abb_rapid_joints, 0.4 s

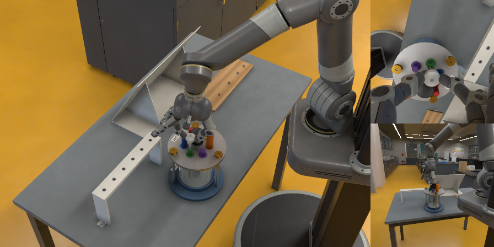R joints -40 7 -18 117 -16 63 10, 475 169 274, 5 -1 -100, 99 -9 5, 24, tips 0 -25 175, 30 108 170, 0 22 178, -30 98 176. Torso joints 750. Base. Camera 291 1197 1431, 13 -67 -73, -98 -19 0
MoveAbsJ [-39.9,7.3,-17.9,116.6,-16.3,63.0,9.7], vmax, fine, tool0;
g_MoveTo 23.8;
Set_thumb [0.0,-25.5,175.3];
Set_index [30.3,107.7,170.5];
Set_middle [0.0,21.7,177.6];
Set_ring [-30.3,97.9,175.6];
Set_torso [749.7];
Set_base [0.0,0.0,0.0];

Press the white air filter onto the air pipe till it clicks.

MoveAbsJ [-39.5,8.2,-17.8,118.0,-14.8,60.1,9.9], vmax, fine, tool0;
g_MoveTo 8.9;
Set_thumb [0.0,1.8,163.7];
Set_middle [0.0,-18.3,156.8];
Set_ring [-30.3,97.8,175.6];
Set_base [0.0,0.1,0.0];
